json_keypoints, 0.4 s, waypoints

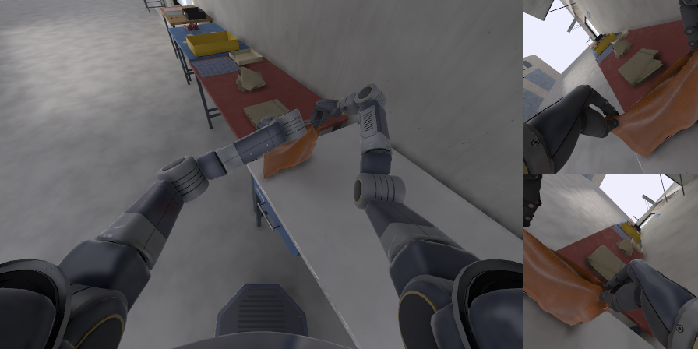R 750 -232 1029, 20 14 -97, 79 56 25, 0, tips 23 36 125, 21 55 127, 5 47 126, -13 47 122, -27 49 110. L 650 -38 1029, 23 8 -97, -92 -32 -24, 0, tips 15 -37 125, 23 -53 126, 9 -52 126, -13 -47 121, -27 -49 109. Base. Head 0 52. Camera 111 -1 1482, 62 0 -79, 0 -100 0
{"right": {"points": [725.4, -248.4, 1145.5, 741.8, -237.5, 1026.7, 757.8, -226.2, 1031.7], "thumb": [23.0, 35.5, 124.8], "index": [21.3, 54.8, 126.9], "middle": [4.5, 46.9, 125.5], "ring": [-12.5, 47.0, 121.7], "little": [-27.2, 49.5, 109.6]}, "left": {"points": [622.1, -48.0, 1145.2, 640.4, -41.3, 1026.4, 659.0, -34.9, 1031.3], "thumb": [15.0, -36.9, 124.5], "index": [22.5, -52.6, 126.4], "middle": [8.7, -51.8, 125.7], "ring": [-12.6, -46.6, 121.2], "little": [-27.3, -49.3, 109.5]}, "base": [0.0, 0.0, 0.000], "head": [0.000, 0.900]}

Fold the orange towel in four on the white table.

{"right": {"points": [696.3, -265.1, 1129.6, 713.6, -253.3, 1011.0, 729.8, -241.9, 1016.3], "thumb": [21.7, 78.1, 101.6], "index": [17.9, 25.5, 112.7], "middle": [4.9, 36.1, 118.2], "ring": [-12.4, 47.4, 121.6], "little": [-27.1, 49.5, 109.6]}, "left": {"points": [593.1, -63.0, 1129.4, 612.3, -56.3, 1010.7, 630.6, -49.9, 1015.7], "thumb": [21.0, -78.2, 100.6], "index": [18.0, -26.3, 113.4], "middle": [5.0, -38.7, 118.7], "ring": [-12.6, -46.4, 121.1], "little": [-27.2, -49.3, 109.5]}, "base": [0.0, -0.1, 0.000], "head": [-0.002, 0.900]}
